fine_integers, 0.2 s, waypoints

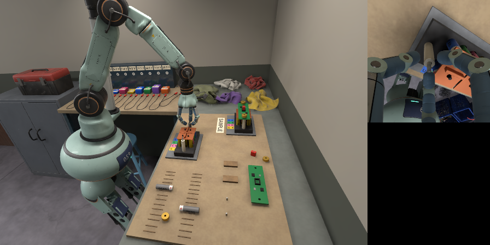R 375 135 957, 0 -3 -100, -1 -100 3, 28, tips 0 -22 146, 19 11 146, -19 11 146. Base. Camera 570 -714 1455, -22 84 -50, 97 20 -9
37499,13540,95744,31142,-221,80,2758,0,-2196,14624,1879,1077,14607,-1865,1120,14619,0,0,0

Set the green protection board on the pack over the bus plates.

37975,12999,98444,31136,-628,75,7637,0,-5096,14624,4479,2577,14607,-4465,2519,14619,0,1,0
